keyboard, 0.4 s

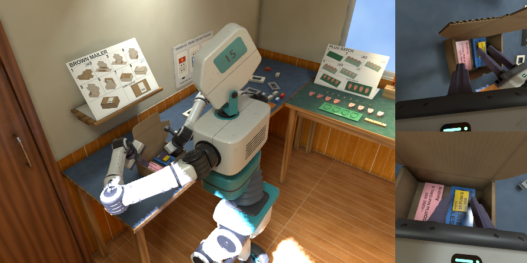R -222 1116 1342, -50 79 36, 59 0 81, 52. L -296 1058 1202, 24 84 48, 51 -53 68, 0. Base. Camera 1167, -2 58 81, 100 4 0

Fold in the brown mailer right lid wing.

R> d18 r58 w11 k6 q1 j1 x8 L> f1
